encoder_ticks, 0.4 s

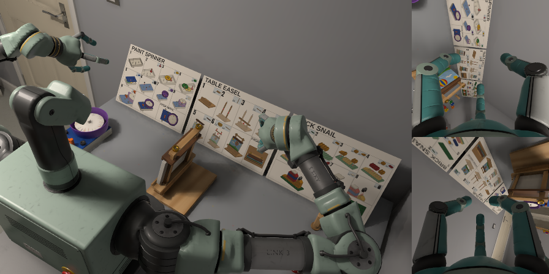R joints 79 67 -57 123 -127 84 95, 525 -267 447, 63 33 -70, -46 89 0, 38, tips 0 -27 147, 23 13 146, -23 13 146. L joints 120 82 -97 128 -129 72 60, 507 359 502, 81 -14 -57, 56 51 66, 82, tips 0 49 147, 42 -24 147, -42 -24 147. Torso joints 500. Camera -224 -400 1129, 65 29 -70, 46 -88 7
2949,2814,1395,3453,608,2999,3127,38,0,-27,147,23,13,146,-23,13,146,3410,2976,939,3508,584,2872,2734,82,0,49,147,42,-24,147,-42,-24,147,500

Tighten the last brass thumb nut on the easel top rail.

2973,2954,1415,3507,552,2962,2959,37,0,-27,146,23,13,146,-24,13,146,3409,2975,939,3507,584,2872,2735,82,0,50,147,42,-24,147,-42,-24,147,500
